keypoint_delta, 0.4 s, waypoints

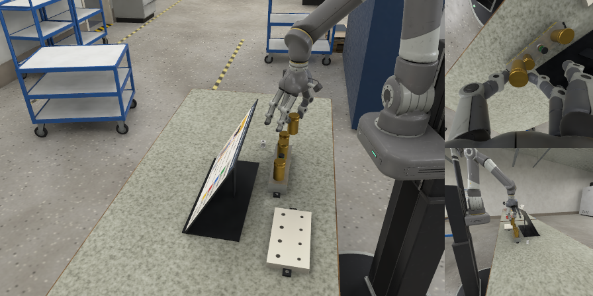R 242 635 1212, 0 100 1, -83 1 -56, 34, tips 0 -30 176, 30 94 177, 0 27 178, -30 94 176. Base. Camera 854, -1 54 84, 100 2 0

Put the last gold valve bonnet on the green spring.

R446521435483501494516500501t500515495i500500500m500477492r500501500 B500500500
